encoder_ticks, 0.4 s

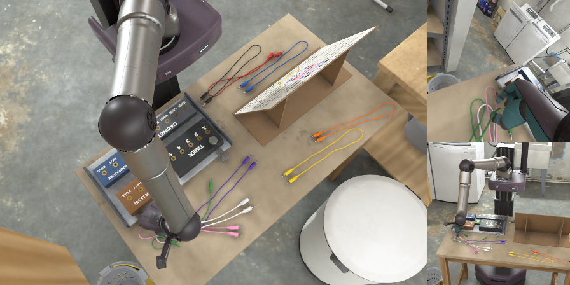R joints 37 77 11 81 126 -57 -18, 384 -301 19, 0 0 -100, -88 -48 0, 11, tips 15 29 124, 15 65 125, 7 44 74, -10 40 66, -21 39 59. Torso joints 866. Base. Camera 677 -249 1149, -33 21 -92, 63 77 -5
2474,2929,2174,2967,3486,1396,1846,11,15,29,124,15,65,125,7,44,74,-10,40,66,-21,39,59,866,0,0,2048

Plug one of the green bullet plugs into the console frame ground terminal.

2469,2823,2185,3049,3516,1370,1837,11,15,28,125,15,66,126,6,44,75,-10,40,66,-21,39,59,867,0,0,2048
